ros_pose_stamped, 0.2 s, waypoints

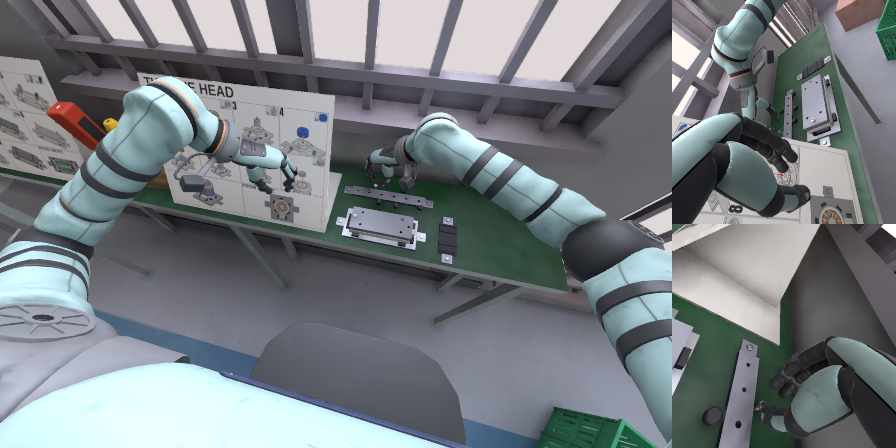R 558 31 826, -1 0 -100, 46 89 0, 16, tips 13 25 104, 20 54 105, 6 54 105. L 402 215 943, 0 -1 -100, -50 86 -1, 23, tips 13 -22 104, 20 -57 105, 6 -57 105. Base. Head 14 52. Camera 144 19 1323, 47 15 -87, 24 -97 -4
right_pose: {position: {x: 0.5576, y: 0.0313, z: 0.8260}, orientation: {x: -0.237, y: -0.971, z: -0.001, w: 0.004}}
right_gripper: {position: 0.0164}
right_thumb: {thumb_x: 0.0126, thumb_y: 0.0248, thumb_z: 0.1042}
right_index: {index_x: 0.0195, index_y: 0.0535, index_z: 0.1054}
right_middle: {middle_x: 0.0056, middle_y: 0.0541, middle_z: 0.1051}
left_pose: {position: {x: 0.4017, y: 0.2145, z: 0.9430}, orientation: {x: 0.261, y: -0.965, z: 0.004, w: 0.000}}
left_gripper: {position: 0.0225}
left_thumb: {thumb_x: 0.0126, thumb_y: -0.0216, thumb_z: 0.1043}
left_index: {index_x: 0.0201, index_y: -0.0568, index_z: 0.1050}
left_middle: {middle_x: 0.0055, middle_y: -0.0566, middle_z: 0.1054}
base: {forward: 0.0000, left: 0.0000, turn_left: 0.000}
head: {pan: 0.245, tilt: 0.908}

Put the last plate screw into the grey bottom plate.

right_pose: {position: {x: 0.5665, y: 0.0310, z: 0.8182}, orientation: {x: -0.222, y: -0.975, z: -0.001, w: -0.001}}
right_gripper: {position: 0.0170}
right_thumb: {thumb_x: 0.0128, thumb_y: 0.0242, thumb_z: 0.1043}
right_index: {index_x: 0.0205, index_y: 0.0527, index_z: 0.1053}
right_middle: {middle_x: 0.0056, middle_y: 0.0542, middle_z: 0.1051}
left_pose: {position: {x: 0.4017, y: 0.2149, z: 0.9428}, orientation: {x: 0.267, y: -0.964, z: 0.004, w: 0.001}}
left_gripper: {position: 0.0219}
left_middle: {middle_x: 0.0055, middle_y: -0.0584, middle_z: 0.1054}
base: {forward: 0.0000, left: -0.0008, turn_left: 0.000}
head: {pan: 0.234, tilt: 0.902}
